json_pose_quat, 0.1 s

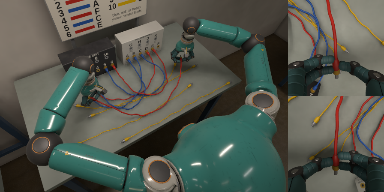R 519 -240 116, 5 -3 -100, 53 85 0, 7, tips 0 -13 129, 12 11 130, -12 11 130. L 528 268 115, 5 3 -100, -52 86 0, 7, tips 0 13 129, 12 -11 131, -12 -11 131. Base. Camera 15 331 850, 46 -31 -83, -52 -85 3
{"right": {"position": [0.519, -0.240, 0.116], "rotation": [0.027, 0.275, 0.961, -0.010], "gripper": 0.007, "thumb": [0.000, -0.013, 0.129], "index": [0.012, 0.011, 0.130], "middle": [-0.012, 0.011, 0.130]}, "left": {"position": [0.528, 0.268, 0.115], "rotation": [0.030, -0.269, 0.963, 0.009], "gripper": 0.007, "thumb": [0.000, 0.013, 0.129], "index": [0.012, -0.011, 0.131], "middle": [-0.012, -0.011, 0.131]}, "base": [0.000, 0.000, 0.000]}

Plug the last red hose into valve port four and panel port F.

{"right": {"position": [0.550, -0.247, 0.100], "rotation": [0.032, 0.199, 0.980, -0.006], "gripper": 0.000, "thumb": [0.000, -0.002, 0.123], "index": [0.012, 0.002, 0.126], "middle": [-0.012, 0.001, 0.125]}, "left": {"position": [0.552, 0.226, 0.100], "rotation": [0.031, -0.192, 0.981, 0.007], "gripper": 0.000, "thumb": [0.000, 0.002, 0.123], "index": [0.012, -0.001, 0.125], "middle": [-0.012, -0.001, 0.126]}}
